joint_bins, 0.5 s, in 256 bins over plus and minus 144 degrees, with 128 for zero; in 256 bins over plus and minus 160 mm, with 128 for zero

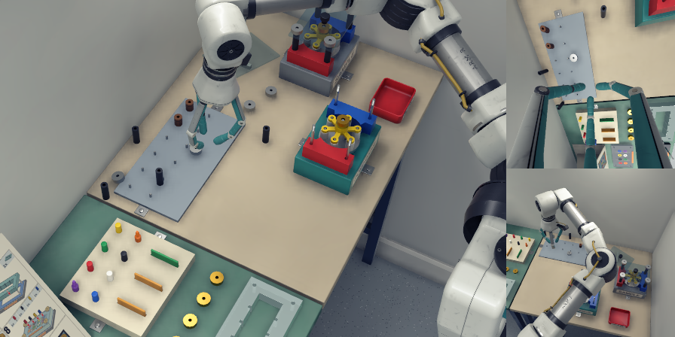R joints 117 30 -102 79 -76 87 83, 626 -78 161, 12 2 -99, -81 58 -8, 25, tips 0 -19 200, 16 9 200, -17 9 200. Torso joints 281. Base. Camera 48 793 1439, 29 -53 -80, -85 -52 4

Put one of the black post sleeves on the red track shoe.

121 113 128 104 126 123 123 38 128 128 128 128 128 128 128 128 128 128 128 128 128
